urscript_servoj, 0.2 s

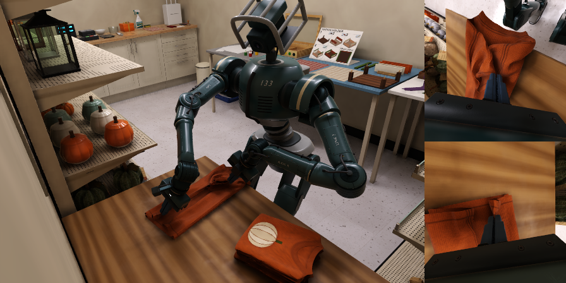R joints 86 -14 -121 44 -98 79 55, 581 -3 829, 29 -40 -87, 8 -89 44, 2. L joints 49 51 -78 136 55 -60 -92, 302 52 852, 13 -53 -83, -6 84 -55, 2. Torso joints 376. Base. Camera 935 746 1551, -54 -69 -49, -76 64 -6
servoj([1.5063, -0.2515, -2.1190, 0.7594, -1.7076, 1.3761, 0.9544]) # right
rq_move(250) # right
servoj([0.8591, 0.8882, -1.3579, 2.3766, 0.9526, -1.0553, -1.6028]) # left
rq_move(251) # left
set_torso([0.376])
set_base([0.000, 0.000, 0.0000])

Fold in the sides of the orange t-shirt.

servoj([1.4883, -0.2753, -2.1340, 0.7228, -1.7172, 1.3855, 0.9469]) # right
rq_move(255) # right
servoj([0.8176, 0.9194, -1.3676, 2.3638, 0.9263, -0.9770, -1.6356]) # left
rq_move(255) # left
